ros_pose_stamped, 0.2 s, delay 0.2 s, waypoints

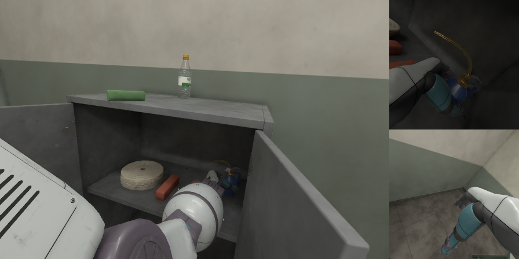R 772 20 1208, 0 0 -100, 100 0 0, 119, tips 21 -14 152, 30 130 154, 6 130 155. L 785 771 532, 85 27 -44, 31 -95 1, 76, tips 21 -10 153, 30 -106 154, 6 -107 154. Camera 409 96 986, 26 93 -26, 96 -25 7
right_pose: {position: {x: 0.7719, y: 0.0196, z: 1.2080}, orientation: {x: -0.707, y: -0.707, z: 0.000, w: 0.000}}
right_gripper: {position: 0.1190}
right_thumb: {thumb_x: 0.0213, thumb_y: -0.0135, thumb_z: 0.1519}
right_index: {index_x: 0.0300, index_y: 0.1295, index_z: 0.1536}
right_middle: {middle_x: 0.0057, middle_y: 0.1302, middle_z: 0.1545}
left_pose: {position: {x: 0.7853, y: 0.7712, z: 0.5323}, orientation: {x: -0.839, y: -0.133, z: -0.522, w: 0.079}}
left_gripper: {position: 0.0762}
left_thumb: {thumb_x: 0.0206, thumb_y: -0.0101, thumb_z: 0.1533}
left_index: {index_x: 0.0299, index_y: -0.1063, index_z: 0.1545}
left_middle: {middle_x: 0.0057, middle_y: -0.1071, middle_z: 0.1544}

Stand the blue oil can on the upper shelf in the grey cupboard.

right_pose: {position: {x: 0.7718, y: 0.0197, z: 1.2081}, orientation: {x: -0.707, y: -0.707, z: 0.000, w: 0.000}}
left_pose: {position: {x: 0.7808, y: 0.7706, z: 0.5345}, orientation: {x: -0.838, y: -0.133, z: -0.523, w: 0.079}}
left_gripper: {position: 0.0944}
left_thumb: {thumb_x: 0.0217, thumb_y: -0.0013, thumb_z: 0.1533}
left_index: {index_x: 0.0299, index_y: -0.1147, index_z: 0.1545}
left_middle: {middle_x: 0.0055, middle_y: -0.1169, middle_z: 0.1544}
